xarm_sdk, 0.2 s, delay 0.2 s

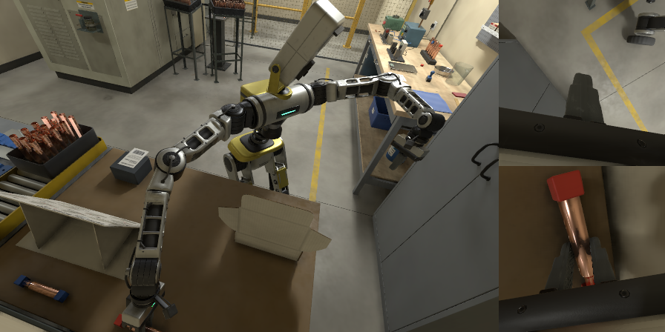R 435 -723 850, 25 -31 -92, 59 -70 40, 21. L 474 282 1011, -2 -19 -98, -99 11 0, 0. Base. Camera 681 -608 1630, -56 44 -70, 55 83 7
right.set_servo_cartesian([435.2, -722.9, 849.8, 156.4, 0.2, 39.9])
right.set_gripper_position(164)
left.set_servo_cartesian([473.8, 282.0, 1010.7, -179.9, -11.2, -96.2])
left.set_gripper_position(0)
base.move(0.0, 0.0, 0.0)

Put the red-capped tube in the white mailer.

right.set_servo_cartesian([421.1, -706.1, 936.9, 157.9, -1.8, 41.3])
right.set_gripper_position(0)
left.set_servo_cartesian([473.5, 282.5, 1011.0, -179.8, -11.2, -96.2])
left.set_gripper_position(2)
base.move(0.0, 0.1, 0.0)
